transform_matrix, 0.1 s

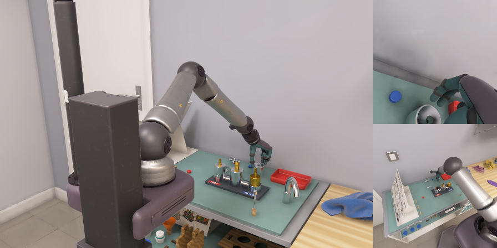R 731 -40 65, 0 0 -100, 94 -34 0, 55, tips 15 12 124, 24 81 125, 7 82 125, -10 40 66, -21 39 60. Base. Camera -608 -609 724, 77 56 -32, 58 -81 -1
matrix: 0.340 0.940 -0.004 0.731 0.940 -0.340 -0.002 -0.040 -0.003 -0.003 -1.000 0.065; gripper: 0.055; thumb: 0.015 0.012 0.124; index: 0.024 0.081 0.125; middle: 0.007 0.082 0.125; ring: -0.010 0.040 0.066; little: -0.021 0.039 0.060
base: 0.000 0.000 0.000

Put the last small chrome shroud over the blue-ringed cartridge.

matrix: 0.340 0.940 -0.003 0.731 0.940 -0.340 -0.003 -0.041 -0.004 -0.002 -1.000 0.051; gripper: 0.047; thumb: 0.015 0.016 0.124; index: 0.024 0.076 0.125; middle: 0.007 0.077 0.125; little: -0.021 0.039 0.059
